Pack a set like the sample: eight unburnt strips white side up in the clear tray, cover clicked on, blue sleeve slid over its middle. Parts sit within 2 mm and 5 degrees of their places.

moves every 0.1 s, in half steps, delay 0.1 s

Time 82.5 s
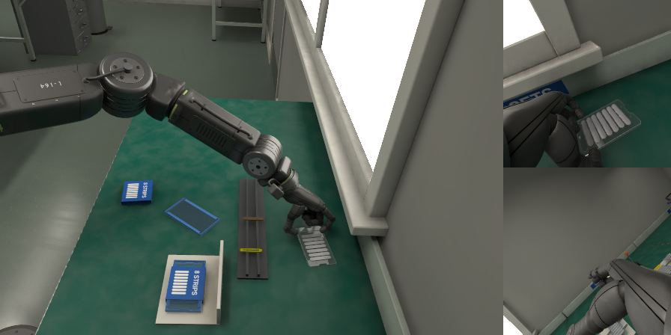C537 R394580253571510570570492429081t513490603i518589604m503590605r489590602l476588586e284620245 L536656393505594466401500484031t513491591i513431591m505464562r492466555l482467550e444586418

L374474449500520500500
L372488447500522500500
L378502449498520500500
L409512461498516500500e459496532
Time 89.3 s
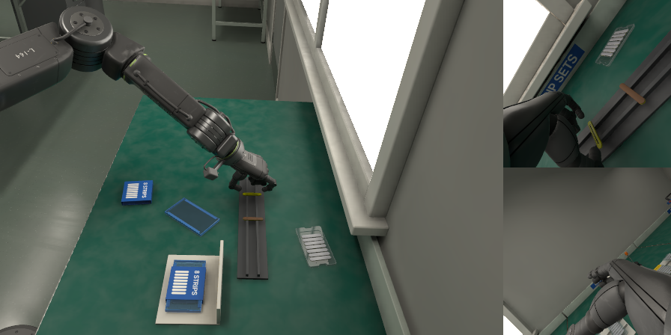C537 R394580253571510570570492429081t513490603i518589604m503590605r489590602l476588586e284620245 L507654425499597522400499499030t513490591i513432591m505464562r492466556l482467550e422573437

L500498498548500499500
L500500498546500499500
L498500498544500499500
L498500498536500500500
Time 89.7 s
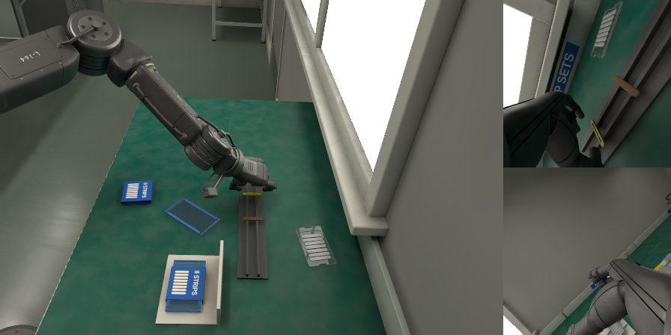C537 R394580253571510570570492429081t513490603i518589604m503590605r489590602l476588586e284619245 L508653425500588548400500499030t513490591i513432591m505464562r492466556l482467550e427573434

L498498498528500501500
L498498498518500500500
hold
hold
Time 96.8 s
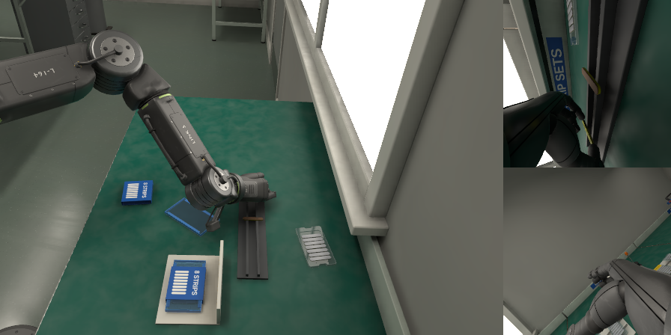C537 R394580253571510570570492429081t513490603i518589604m503590605r489590602l476588586e284620245 L508657427496564577400500495026t513487590i513434591m505464561r492466554l482467549e438579425

L498488500496500500500m500500497l500500498
L498484500488500499500
L498484502476500499500t500497500r500499499l500499499
L496486502464500498500r500499499l500499499
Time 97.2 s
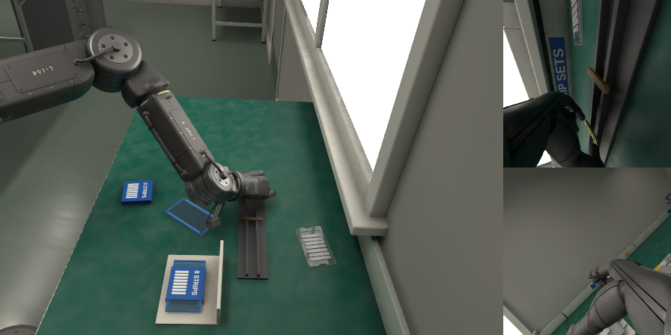C537 R394580253571510570570492429081t513490603i518589604m503590605r489590602l476588586e284620245 L508656426496567574400500495023t513486590i514437591m505463558r492466552l482467547e438578426

L496488504456500499500t500498500i500501500
L496490502452502499500t500501500i500501501m500500505r500501504l500501503
L498492502450502499500t500501500e459490532
L498494502449502497500t500499500i500502500m500500501r500500501l500500501
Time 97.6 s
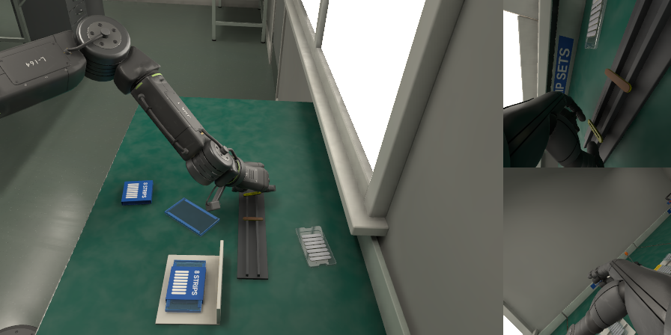C537 R394580253571510570570492429081t513490603i518589604m503590605r489590602l476588586e284620245 L508655426497583556400499496021t513484590i514438591m505464560r492466554l482467548e432574430

L498494504449502497500t501500500i500501500m500500501r500500501l500500501
L496496504460502498500t501499500i500499500
L498494502476500499500i500499500
hold
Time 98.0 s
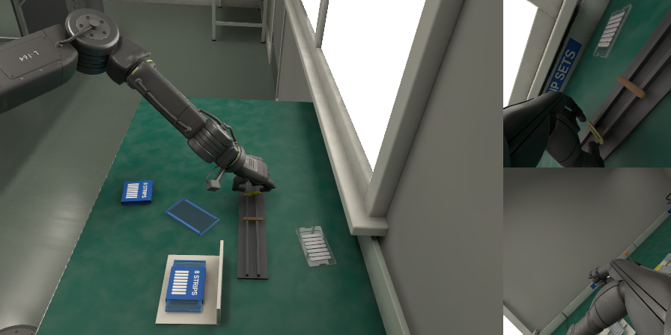C537 R394580253571510570570492429081t513490603i518589604m503590605r489590602l476588586e284620245 L508655426498595532400499497020t514484590i514438591m505464562r492467555l482467550e426573435

hold
hold
L498492500502498500500t499502500i499498500
L498488500506496499500t498507500i499493500
L498488498516488500500
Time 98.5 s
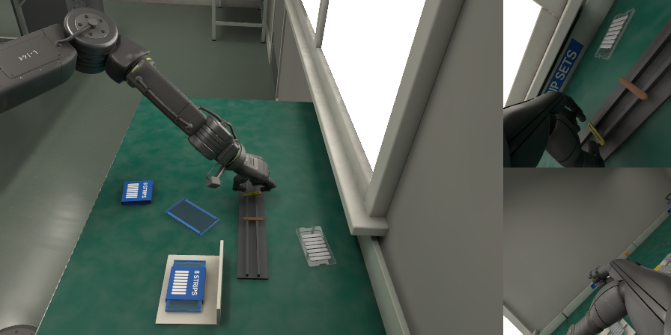C537 R394580253571510570570492429081t513490603i518589604m503590605r489590602l476588586e284620245 L508654426498595530400499496020t514484590i514438591m505464562r492467555l482467550e425573436

L498494498526482501500t500505500
L498498496532476503500
L500500496535476504500
L500500496535476504500
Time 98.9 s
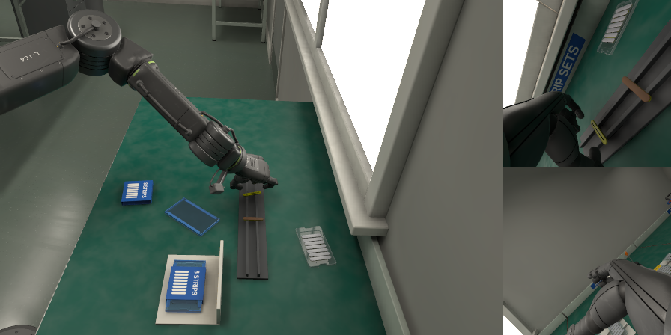C537 R394580253571510570570492429081t513490603i518589604m503590605r489590602l476588586e284620245 L508653426494591541401499488030t513490591i513431591m505464562r492467555l482467550e428573433

L498500498533478505500
L498500498527482505500
L498500498519486504500
L498500500512492503500
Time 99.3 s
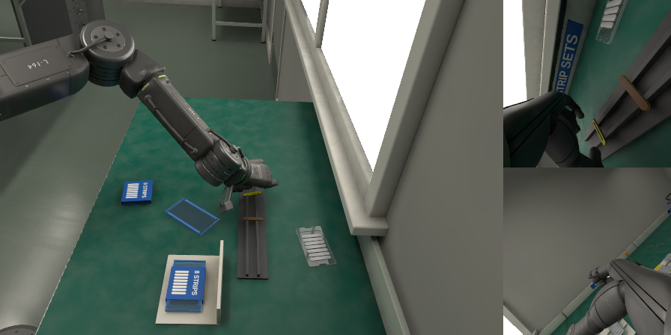C537 R394580253571510570570492429081t513490603i518589604m503590605r489590602l476588586e284620245 L508653426486582555403500475030t513490591i513431591m505464562r492467555l482467550e435576428

L498498500506496501500
hold
hold
hold
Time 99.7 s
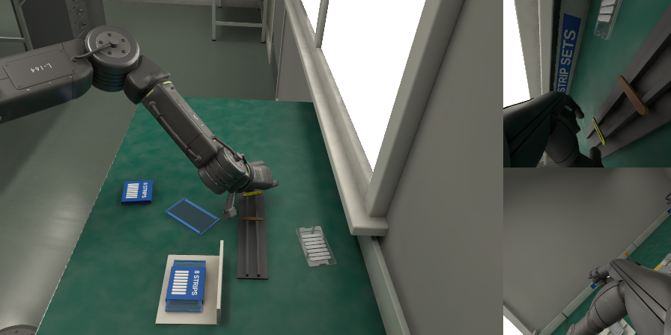C537 R394580253571510570570492429081t513490603i518589604m503590605r489590602l476588586e284620245 L507653426482579559404500471030t513490591i513431591m505464562r492467555l482467550e437577426

L498504500510500503500
L498508498521500506500
L498514498529500509500
L498516498531500509500
L498516498523500508500
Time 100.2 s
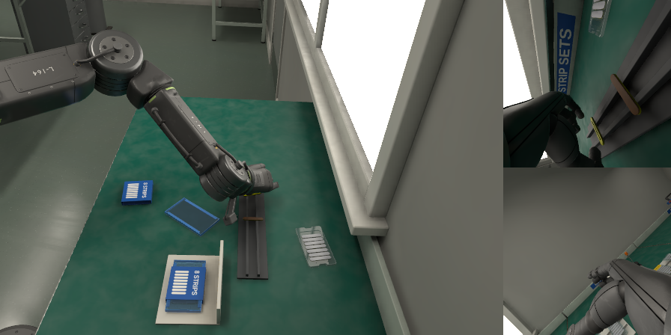C537 R394580253571510570570492429081t513490603i518589604m503590605r489590602l476588586e284620245 L507654426480573566404500471030t513490591i513431591m505464562r492467555l482467550e440579423

L498512498515502505500
L498508500
hold
hold
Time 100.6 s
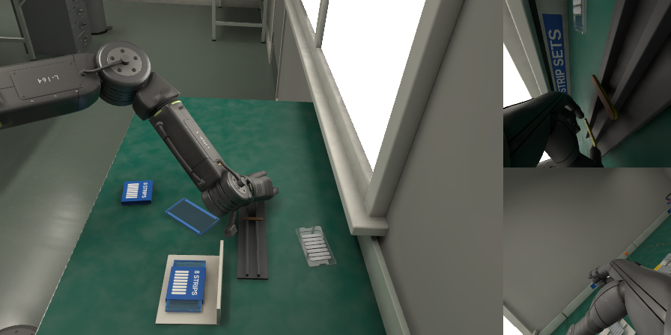C537 R394580253571510570570492429081t513490603i518589604m503590605r489590602l476588586e284620245 L507657426478565573404500472030t513490591i513431591m505464562r492467555l482467550e443582420

hold
Lt500498500i500503500
Lt501495500i501505500
hold
Lt500496500i500501500
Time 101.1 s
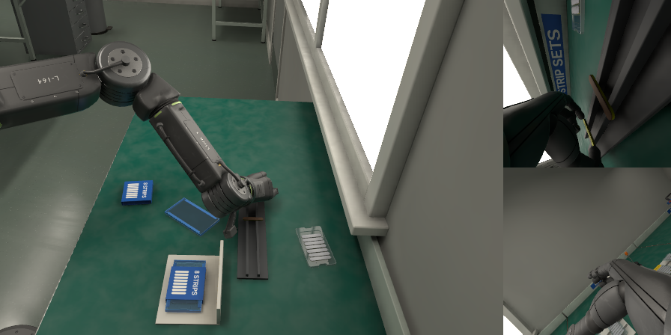C537 R394580253571510570570492429081t513490603i518589604m503590605r489590602l476588586e284620245 L507657426478564573404500472028t513489591i513434591m505464562r492467555l482467550e443582420

Lt500498499i500502499m500500499r500499499l501500499
Lm500500498r500500498l501499498
Lt500498499i500503499m500500497r500500497
L498492500498500498500t500498500m500500497l500500498
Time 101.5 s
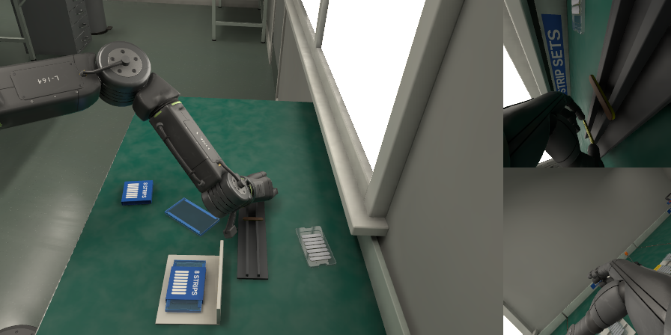C537 R394580253571510570570492429081t513490603i518589604m503590605r489590602l476588586e284620245 L508657426478564573404500472025t513487590i513435591m505464561r492466554l482467549e443582420

L498484500494500499500l500500498
L496482500481502496500m500500498r500499498
L496484502469504495500
L496490502459506492500
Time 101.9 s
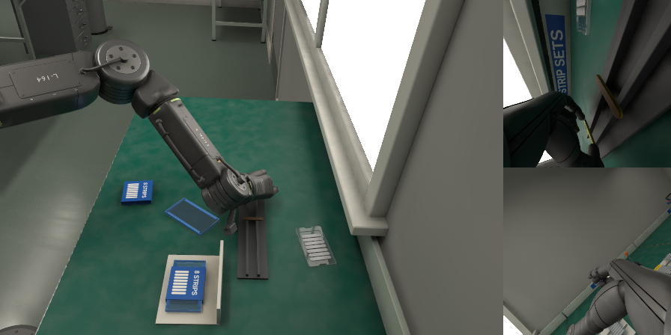C537 R394580253571510570570492429081t513490603i518589604m503590605r489590602l476588586e284620245 L508655426479567571404500472025t513486590i513435591m505464558r492466552l482467546e442581421

L496490502455508493500
L496492502453508493500
L496492502451508493500e452482541
L496494504449508491500e454490539
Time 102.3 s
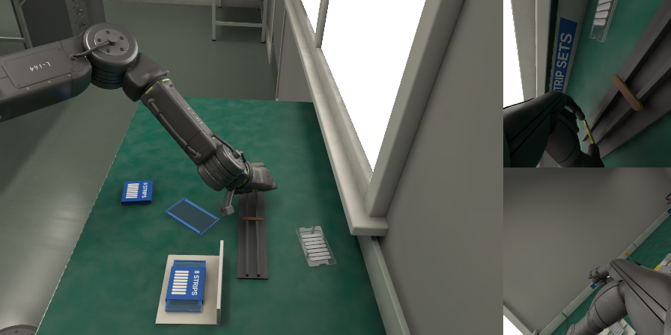C537 R394580253571510570570492429081t513490603i518589604m503590605r489590602l476588586e284620245 L507655426484583554403497476025t513486591i513435591m505464558r492465551l482467546e435576428

L496494504449508491500
L496496504449506491500
L496496504451506493500
L496496504451508493500
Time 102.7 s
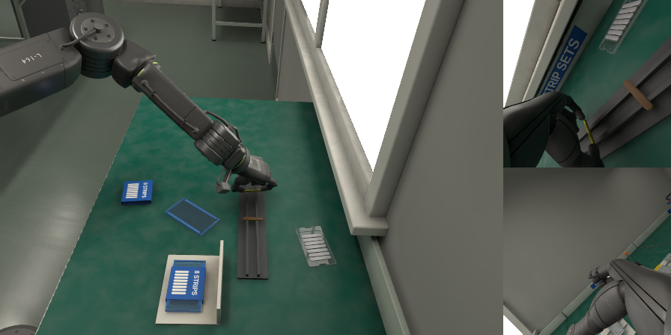C537 R394580253571510570570492429081t513490603i518589604m503590605r489590602l476588586e284620245 L507655425490595528402495482025t513486591i513435591m505464558r492465551l482467546e428574434

L496496504451508493500
L496496504449508491500
L496496504449506491500e464530524
L498498504449506491500
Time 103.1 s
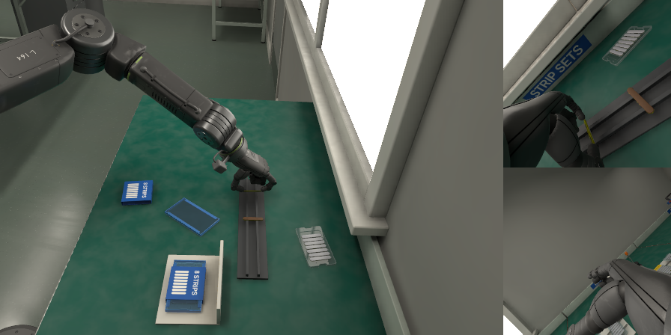C537 R394580253571510570570492429081t513490603i518589604m503590605r489590602l476588586e284620245 L507655425494600501401494488025t513486591i513435591m505464558r492465551l482467546e422574438

L499498506451506491500
L498500504451508491500
L496500504451508491500
L496502502449508491500
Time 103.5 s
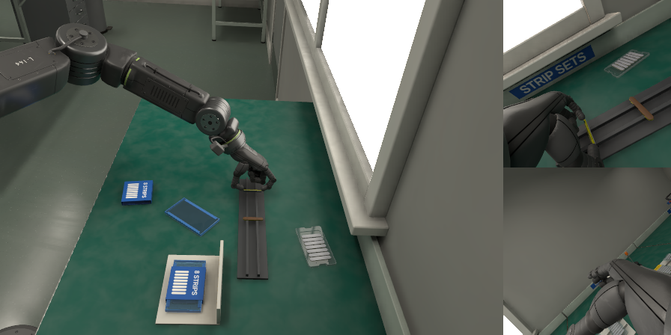C537 R394580253571510570570492429081t513490603i518589604m503590605r489590602l476588586e284620245 L508654425498596473400496493025t513486591i513435591m505464558r492465551l482467546e416584441

L496502500451508491500
L498502500459508492500
L498500500469506495500
L498498500482504498500
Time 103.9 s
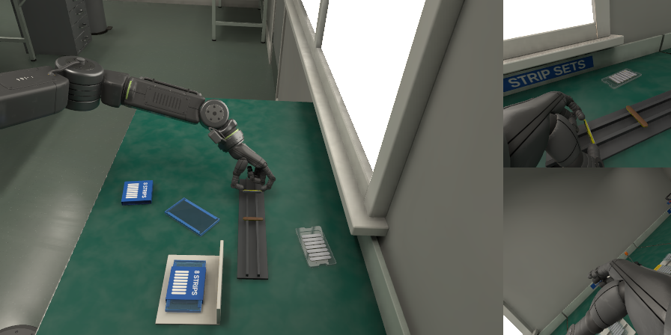C537 R394580253571510570570492429081t513490603i518589604m503590605r489590602l476588586e284620245 L507655425500585447400499498025t513486591i513435591m505464558r492465551l482467546e413599441

L498498500490502499500
hold
hold
hold
